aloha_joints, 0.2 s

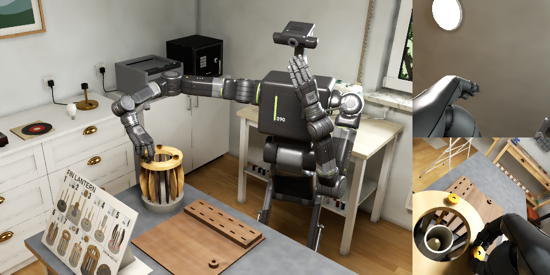R joints 109 77 -112 71 131 -80 -80, 419 -496 1080, 0 -1 -100, 36 93 -1, 17, tips 15 31 124, 24 62 125, 6 63 126, -9 40 60, -21 40 55. L joints 28 -2 -18 136 -60 25 -168, 221 38 1453, -58 -62 53, -64 -4 -76, 96, tips 15 12 123, 21 -106 124, 4 -106 125, -13 -107 122, -28 -104 102. Torso joints 381. Base. Camera 1668 295 1885, -83 -35 -44, -39 92 0
[0.495, -0.034, -0.307, 2.369, -1.052, 0.437, -2.926, 1.00, 0.015, 0.012, 0.123, 0.021, -0.106, 0.124, 0.004, -0.106, 0.125, -0.013, -0.107, 0.122, -0.028, -0.104, 0.102, 1.902, 1.351, -1.950, 1.242, 2.282, -1.400, -1.389, 0.18, 0.015, 0.031, 0.124, 0.024, 0.062, 0.125, 0.006, 0.063, 0.126, -0.009, 0.040, 0.060, -0.021, 0.040, 0.055, 0.381, 0.000, 0.000, 0.000]

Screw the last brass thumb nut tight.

[0.496, -0.033, -0.306, 2.370, -1.052, 0.436, -2.925, 1.00, 0.015, 0.012, 0.123, 0.021, -0.106, 0.124, 0.004, -0.106, 0.125, -0.013, -0.107, 0.122, -0.028, -0.104, 0.102, 1.946, 1.516, -1.921, 1.509, 2.041, -1.124, -0.822, 0.02, 0.016, 0.043, 0.120, 0.023, 0.057, 0.123, 0.006, 0.056, 0.123, -0.010, 0.040, 0.058, -0.021, 0.040, 0.053, 0.381, 0.000, 0.000, 0.000]
